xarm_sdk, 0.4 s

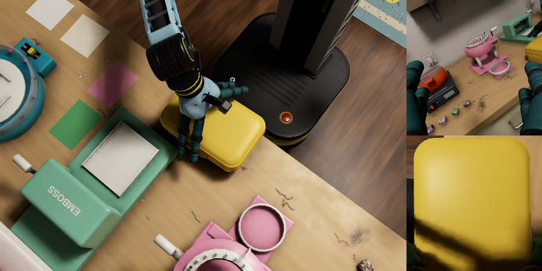R 462 49 64, -3 44 -90, 100 6 0, 112, tips 19 -94 113, 19 94 113, -19 94 113, -19 -94 113. L 276 430 224, 93 -37 -7, -36 -83 -43, 112, tips 19 66 131, 19 -66 131, -19 -66 131, -19 66 131. Camera 688 220 902, -21 -20 -96, -63 78 -2
right.set_servo_cartesian([462.2, 49.4, 63.8, -179.8, -25.9, 93.1])
right.set_gripper_position(850)
right.move_thumb(18.6, -94.3, 113.1)
right.move_index(18.6, 94.2, 113.2)
right.move_middle(-18.6, 94.2, 113.2)
right.move_ring(-18.6, -94.2, 113.2)
left.set_servo_cartesian([276.3, 430.0, 224.2, -99.4, -64.1, -103.1])
left.set_gripper_position(850)
left.move_thumb(18.6, 66.1, 131.0)
left.move_index(18.6, -66.2, 131.0)
left.move_middle(-18.6, -66.2, 131.0)
left.move_ring(-18.6, 66.2, 131.0)

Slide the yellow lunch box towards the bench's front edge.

right.set_servo_cartesian([462.3, 50.0, 61.9, -180.0, -25.9, 93.1])
right.move_thumb(18.6, -89.3, 117.1)
right.move_index(18.6, 89.2, 117.2)
right.move_middle(-18.6, 89.2, 117.2)
right.move_ring(-18.6, -89.2, 117.2)
left.set_servo_cartesian([276.3, 429.9, 224.2, -99.2, -64.0, -103.3])
